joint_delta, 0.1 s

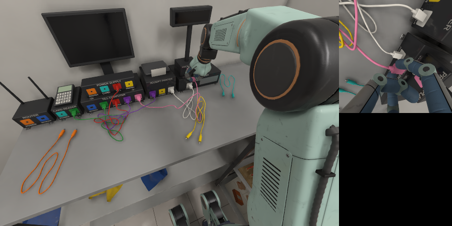R joints 17 11 83 9 48 -15, 598 -146 113, 41 -6 -91, 91 -7 42, 21, tips 0 28 102, 14 0 144, -14 0 144. Torso joints 48. Base. Head -21 47. Camera 90 182 490, 64 -24 -73, -35 -94 0

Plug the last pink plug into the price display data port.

R514526440524541435485t500500500i475497487m523498488
